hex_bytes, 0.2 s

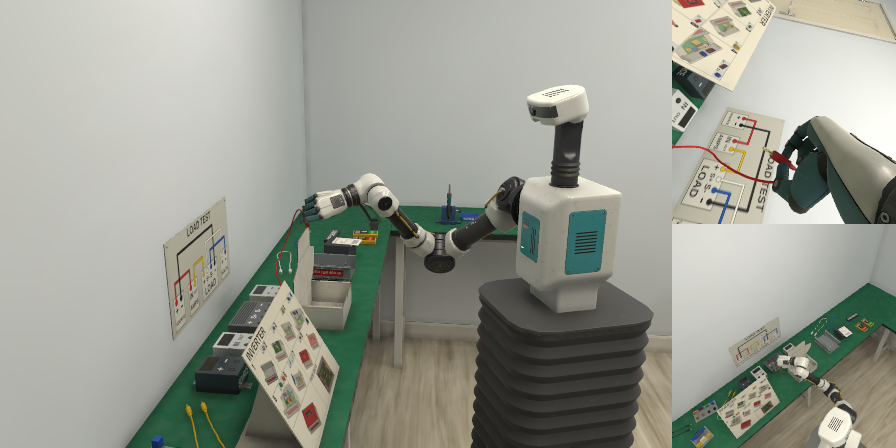R -104 520 1710, -84 44 32, -42 -14 -90, 0, tips 18 36 106, 19 56 108, 6 45 63, -10 43 56, -22 42 51. Base. Camera 920, 0 30 96, 100 1 0

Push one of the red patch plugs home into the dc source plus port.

84A8397987F982084EFFF800800800800800800800800800800800800800800800800800800
